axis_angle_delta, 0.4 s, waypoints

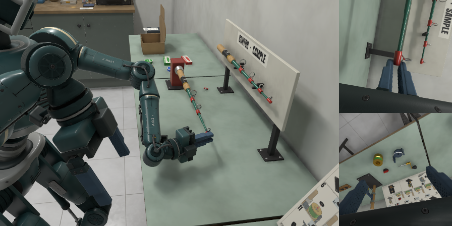R 416 -332 1157, 39 0 -92, 0 100 0, 110. L 604 110 930, 83 56 1, 1 -3 100, 11. Base. Camera 549 -693 1505, -9 85 -52, 99 11 2

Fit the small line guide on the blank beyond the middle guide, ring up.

right position: 0.0 0.0 0.0; rotation: 0.20 0.95 -0.24 0.8
left position: -1.5 5.6 0.0; gripper: 0.1
base: 0.0 0.0 0.0
